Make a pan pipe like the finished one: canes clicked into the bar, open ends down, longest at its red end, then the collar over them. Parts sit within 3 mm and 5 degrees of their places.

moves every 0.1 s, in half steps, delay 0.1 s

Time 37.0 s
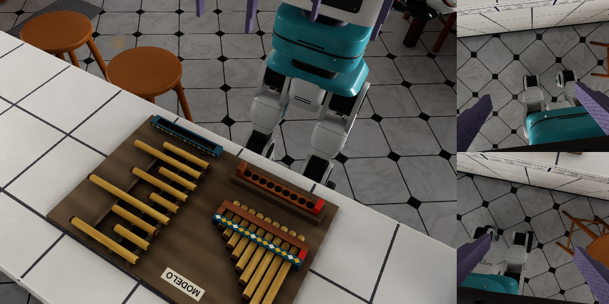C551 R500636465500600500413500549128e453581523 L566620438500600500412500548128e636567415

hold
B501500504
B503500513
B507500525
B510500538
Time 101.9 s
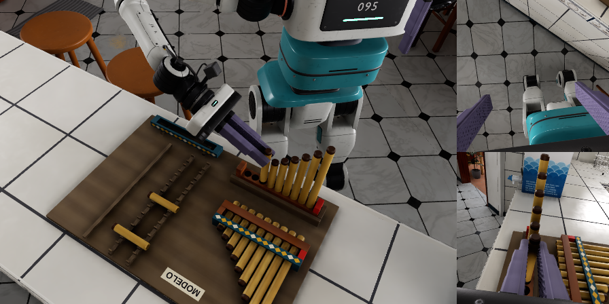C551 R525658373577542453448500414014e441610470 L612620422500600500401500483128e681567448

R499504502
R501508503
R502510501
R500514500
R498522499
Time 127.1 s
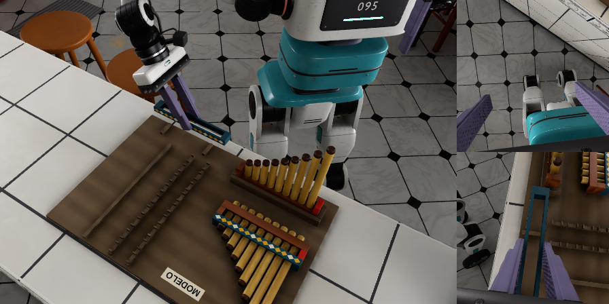C551 R486661404542587474448500415028e449599496 L612620422500600500401500483128e681567448

R586382438e469502404
R585402437e472510386
R577420444e478524380
R553452461e487528409
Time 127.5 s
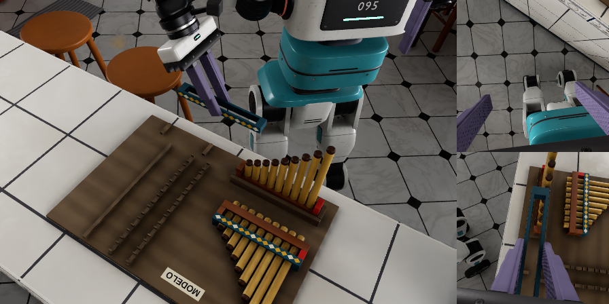C551 R503638391542587475448500415028e443601473 L612620422500600500401500483128e681567448

R529478479
R516488487
R516488487
R518490488
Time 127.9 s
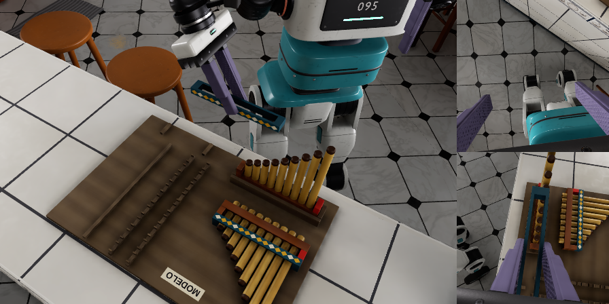C551 R508635387543587474448500415028e442606463 L612620422500600500401500483128e681567448

R518490488
R516490487
R516490487
R516490487e513556431
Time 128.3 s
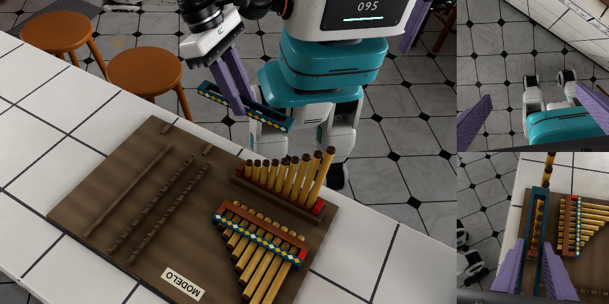C551 R512632385543587474448500415028e442614451 L612620422500600500401500483128e681567448

R515490489e513530449 Le500500500
R515488489e510502468 Le502502501
R518488488e506488480 Le502502501
R518488488e505480486 Le502500501
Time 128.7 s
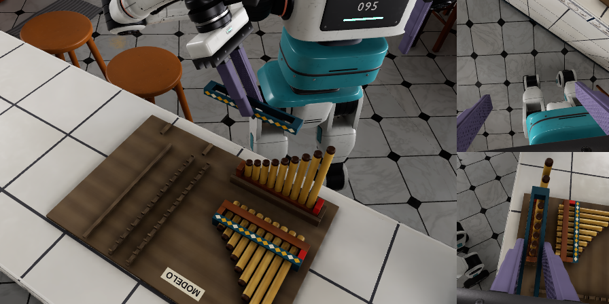C551 R515630382543587474448500414028e445617442 L612620422500600500401500483128e681567448

R518490488e506478492
R518492488e503474495 Le500496500
R516494487e505472496
R517494485e505474496
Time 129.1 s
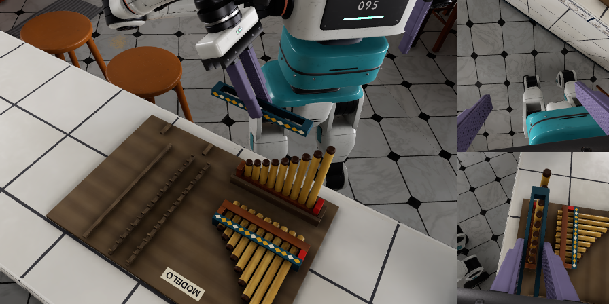C551 R519628379543587474448500415028e446611440 L612620422500600500401500483128e681566448

R519496486e504474498
R519494486e504474498
R519494486e506472495
R516496487e506476495
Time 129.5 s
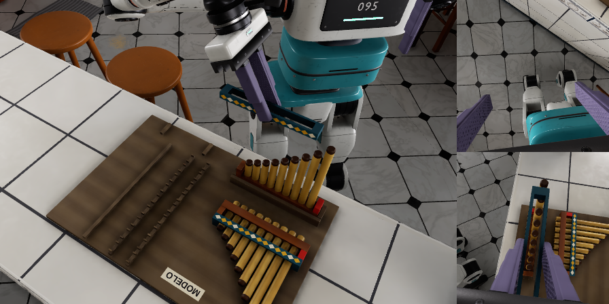C551 R523627376543587474448500415028e447605439 L612620422500600500401500483128e681567448

R516496487e507478493
R521496483e511470491
R534500475e517460485
R540504469e521460480
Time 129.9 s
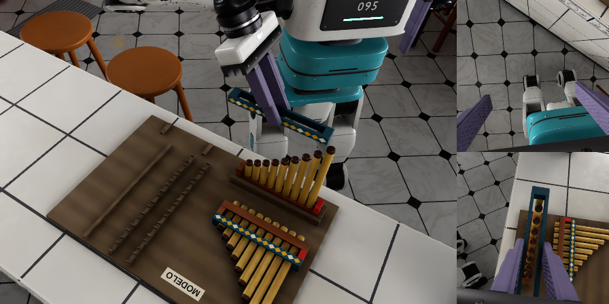C551 R528627372543587474448500414028e450598436 L612620422500600500401500483128e681567448

R534504475e519468484
R520502485e511480491
R509502494
R501502498
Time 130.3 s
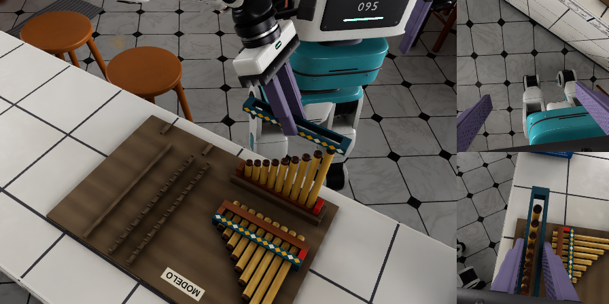C551 R533627368543587474448500415028e452593434 L612620422500600500401500483128e681567448

hold
hold
R499502502
R499506502
R500514500
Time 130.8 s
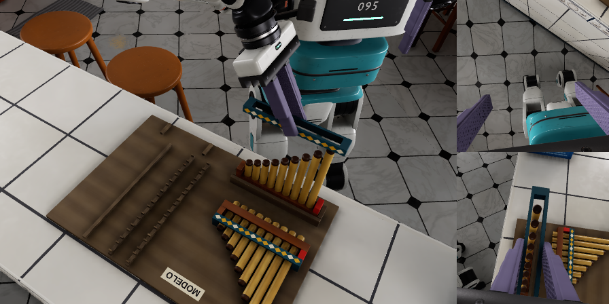C551 R533628368543587474448500415028e452594434 L612620422500600500401500483128e681567448

R500518500
R500520500
R500524500
R500542500
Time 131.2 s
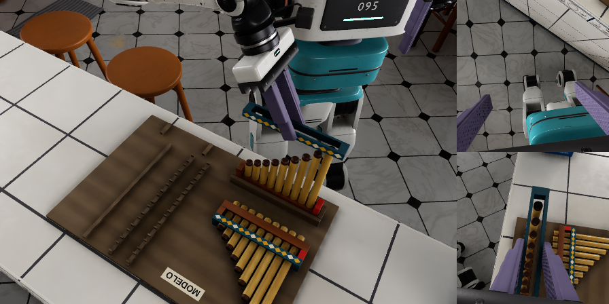C551 R533632368543587474448500415028e451596434 L612620422500600500401500483128e681567448

R500562500
R499582502
R496598502e488530511
R497600501
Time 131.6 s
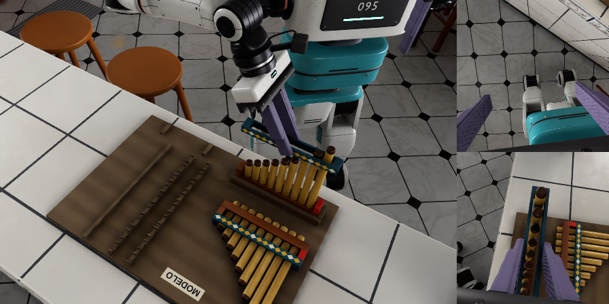C551 R533647368543587474448500415028e449602436 L612620422500600500401500483128e681567448

R497594501
R499580502
R499564502
R500548500
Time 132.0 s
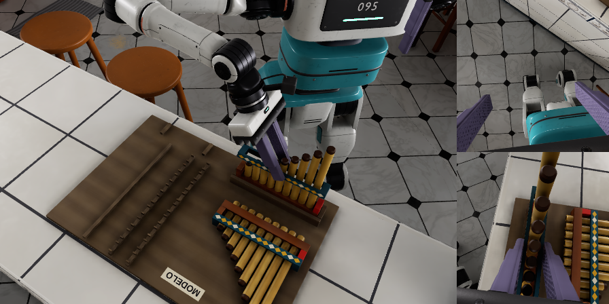C551 R533666369543587474448500414028e448607436 L612620422500600500401500483128e681567448

R500536500
R500522500
R500510500
hold
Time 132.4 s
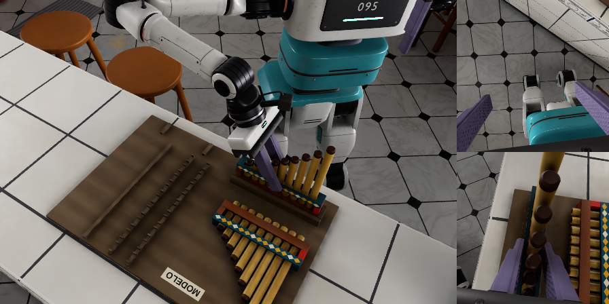C551 R533673369543587474448500414028e448608436 L612620422500600500401500483128e681567448

hold
R500502500500500500528
hold
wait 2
R500500500
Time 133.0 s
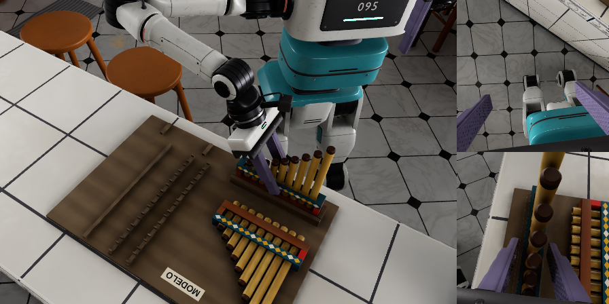C551 R533674369543587474448500414056e448608436 L612620422500600500401500483128e681567448

hold
R495490504
R487476508
R465448519
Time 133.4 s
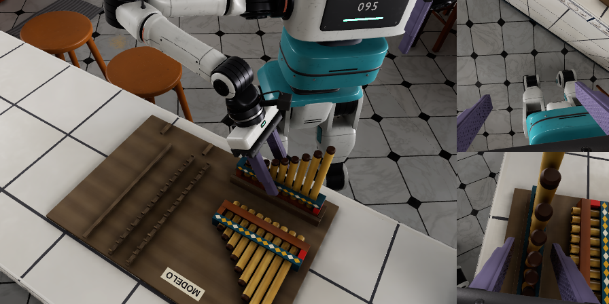C551 R531671369543587474448500415056e447609437 L612620422500600500401500483128e681567448

R433418537
R407404555
R389408567
R388428568
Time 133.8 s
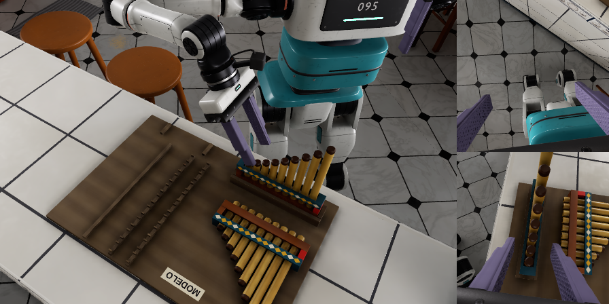C551 R513652380543586473448499415056e442621454 L612620422500600500401500483128e681567448

R398452561
R419470547
R447484531
R471492517
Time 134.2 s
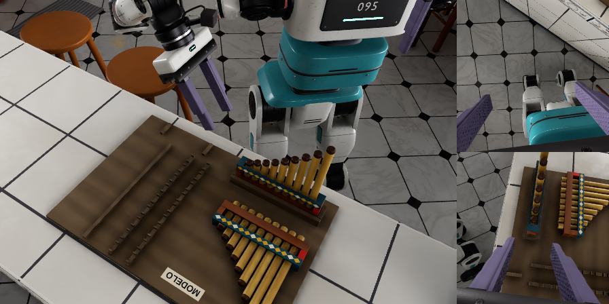C551 R496645391543586473448500415056e442631464 L612620422500600500401500483128e681567448

R488498506
hold
hold
hold
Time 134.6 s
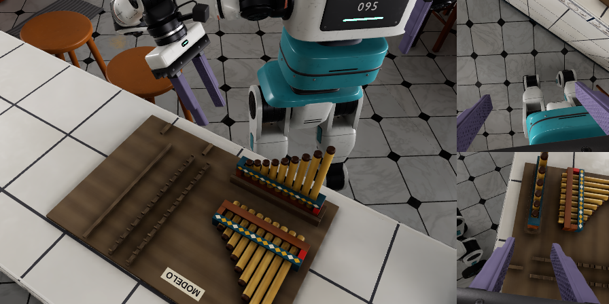C551 R494644392543587474448500415056e442632464 L612620422500600500401500483128e681567448

hold
hold
hold
hold
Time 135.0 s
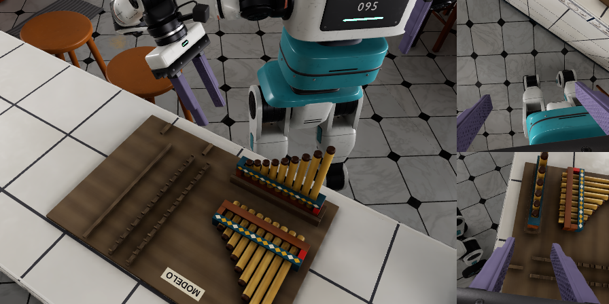C551 R494644392543587474448500415056e442632464 L612620422500600500401500483128e681567448

hold
hold
hold
hold
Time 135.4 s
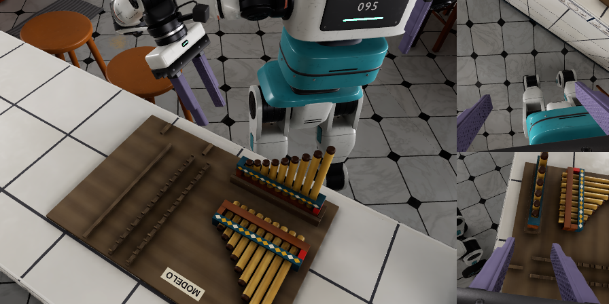C551 R494644392543587474448500415056e442632464 L612620422500600500401500483128e681567448

done
